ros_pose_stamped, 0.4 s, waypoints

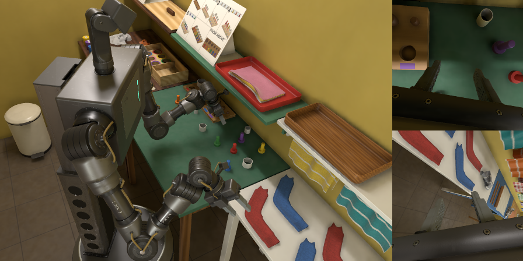R 549 -251 270, 69 -6 -72, 72 -6 69, 50. L 463 454 90, 39 17 -91, 40 -92 0, 61. Base. Camera 434 -893 1155, -6 75 -66, 99 12 5
right_pose: {position: {x: 0.5486, y: -0.2512, z: 0.2703}, orientation: {x: 0.685, y: 0.625, z: 0.252, w: 0.276}}
right_gripper: {position: 0.0504}
left_pose: {position: {x: 0.4635, y: 0.4536, z: 0.0896}, orientation: {x: -0.955, y: -0.200, z: -0.213, w: 0.046}}
left_gripper: {position: 0.0613}
base: {forward: 0.0000, left: 0.0000, turn_left: 0.000}

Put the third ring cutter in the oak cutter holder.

right_pose: {position: {x: 0.5486, y: -0.2508, z: 0.2704}, orientation: {x: 0.685, y: 0.626, z: 0.252, w: 0.276}}
left_pose: {position: {x: 0.5290, y: 0.3199, z: 0.0891}, orientation: {x: -0.973, y: -0.081, z: -0.215, w: 0.019}}
